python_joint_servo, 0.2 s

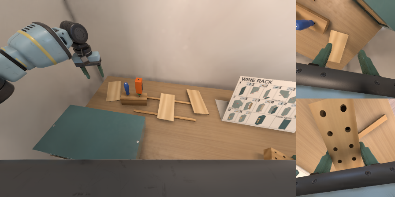R joints 88 111 -103 104 90 -56 -61, 205 -636 87, 0 0 -100, -81 59 0, 60. L joints 111 36 -85 68 88 -96 44, 607 293 275, 1 1 -100, -22 98 1, 64. Torso joints 461. Base. Head 0 50. Camera 156 0 614, 64 0 -77, 0 -100 0
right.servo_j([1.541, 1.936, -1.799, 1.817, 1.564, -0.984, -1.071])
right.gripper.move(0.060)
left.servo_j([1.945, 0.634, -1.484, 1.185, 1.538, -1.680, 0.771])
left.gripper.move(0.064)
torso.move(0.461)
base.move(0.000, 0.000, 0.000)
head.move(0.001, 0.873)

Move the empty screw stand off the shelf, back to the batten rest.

right.servo_j([1.592, 1.976, -1.878, 1.698, 1.620, -0.969, -1.344])
right.gripper.move(0.045)
left.servo_j([1.930, 0.630, -1.489, 1.176, 1.537, -1.671, 0.766])
torso.move(0.465)
